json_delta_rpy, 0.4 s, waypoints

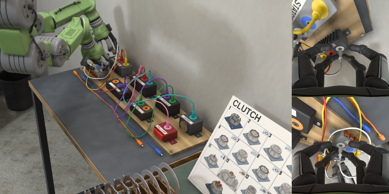R 527 230 70, 41 21 -89, -60 80 -9, 36, tips 18 -26 131, 18 26 130, -18 10 144, -18 -12 145. L 627 302 85, 36 -23 -90, 61 79 4, 36, tips 18 26 131, 18 -26 130, -18 -10 144, -18 12 145. Base. Camera -161 -1246 904, 45 72 -52, 85 -53 1

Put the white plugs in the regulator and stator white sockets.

{"right": {"position": {"x": -1.1, "y": -1.7, "z": -6.0}, "rotation": {"roll": -0.5, "pitch": 0.2, "yaw": 0.0}, "thumb": {"thumb_x": 0.0, "thumb_y": 0.7, "thumb_z": -0.7}, "index": {"index_x": 0.0, "index_y": 0.0, "index_z": 0.9}, "middle": {"middle_x": 0.0, "middle_y": -12.1, "middle_z": -5.6}, "ring": {"ring_x": 0.0, "ring_y": 15.2, "ring_z": -6.8}}, "left": {"position": {"x": -1.1, "y": -1.7, "z": -6.0}, "rotation": {"roll": 0.1, "pitch": 0.3, "yaw": 0.5}, "thumb": {"thumb_x": 0.0, "thumb_y": -0.1, "thumb_z": 0.0}, "index": {"index_x": 0.0, "index_y": -0.2, "index_z": 0.1}, "middle": {"middle_x": 0.0, "middle_y": 11.9, "middle_z": -5.3}, "ring": {"ring_x": -1.0, "ring_y": -12.2, "ring_z": -5.0}}, "base": {"forward": -0.3, "left": -0.1, "turn_left": 0.0}}
